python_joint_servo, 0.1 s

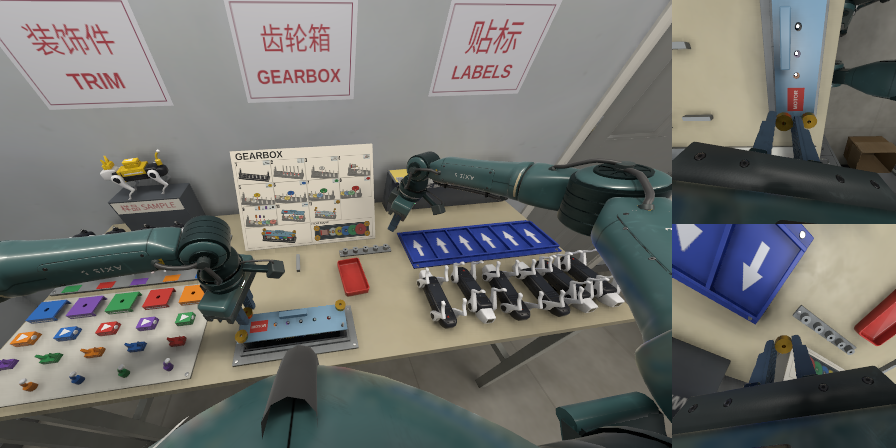R joints 87 39 -104 67 -83 65 -22, 594 -259 80, 12 13 -98, -76 65 -1, 23. L joints 81 44 -96 123 -102 84 155, 357 141 98, 1 0 -100, -97 25 -1, 23. Torso joints 405. Base. Head -8 42. Camera 112 -12 540, 74 -10 -67, -14 -99 0
right.servo_j([1.518, 0.674, -1.807, 1.176, -1.441, 1.135, -0.386])
right.gripper.move(0.023)
left.servo_j([1.421, 0.770, -1.667, 2.144, -1.778, 1.459, 2.712])
left.gripper.move(0.023)
torso.move(0.405)
base.move(0.000, 0.000, 0.000)
head.move(-0.139, 0.731)

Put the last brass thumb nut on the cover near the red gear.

right.servo_j([1.535, 0.742, -1.773, 1.315, -1.412, 1.179, -0.633])
right.gripper.move(0.000)
left.gripper.move(0.000)
head.move(-0.140, 0.729)
